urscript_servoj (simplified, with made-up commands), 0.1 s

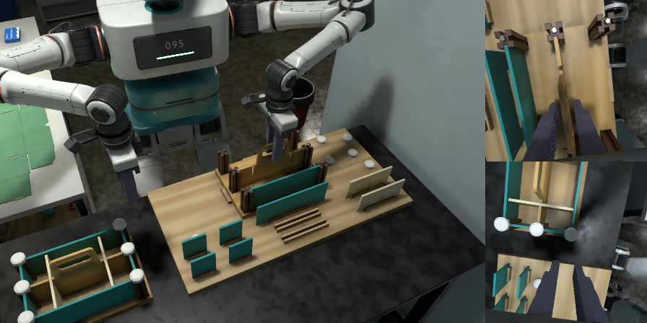R joints 114 43 -104 104 -72 89 -37, 445 -193 217, 0 0 -100, -100 -10 0, 22. L joints 114 52 -114 125 -80 78 -16, 366 207 143, 0 0 -100, -100 -9 0, 24. Torso joints 299. Base. Camera 1124 -184 986, -64 25 -72, 34 94 2
right: servoj([1.9910, 0.7547, -1.8152, 1.8127, -1.2644, 1.5452, -0.6515])
right: rq_move(211)
left: servoj([1.9931, 0.9060, -1.9873, 2.1778, -1.4029, 1.3636, -0.2803])
left: rq_move(208)
set_torso([0.299])
set_base([0.000, 0.000, 0.0000])

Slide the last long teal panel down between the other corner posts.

left: servoj([2.0211, 0.9100, -1.9618, 2.1732, -1.3627, 1.3967, -0.2891])
set_base([0.000, 0.000, -0.0003])
